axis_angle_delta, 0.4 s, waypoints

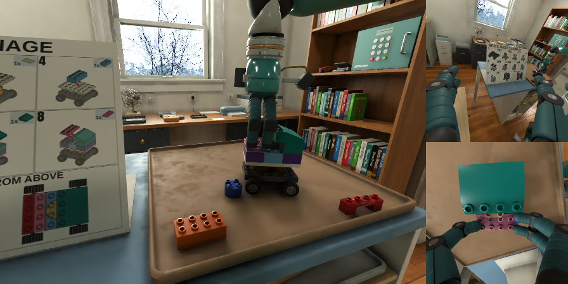R 364 -369 971, 5 1 -100, -63 77 -3, 51, tips 0 -34 131, 12 34 132, -12 34 133. L 421 456 1199, 58 -79 -19, -76 -61 22, 126, tips 0 75 145, 12 -74 147, -12 -74 147. Base. Head -45 17. Camera 174 -66 1080, 67 -68 -29, -71 -70 0

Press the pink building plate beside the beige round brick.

right position: 0.0 0.0 0.1; rotation: -0.33 -0.80 0.51 0.1; gripper: 6.3; thumb: 0.0 -0.7 0.9; index: 0.0 0.6 0.9; middle: 0.0 0.5 0.7
left position: 0.0 0.0 -0.1; rotation: -0.07 1.00 -0.02 0.1
base: 0.0 0.0 0.0
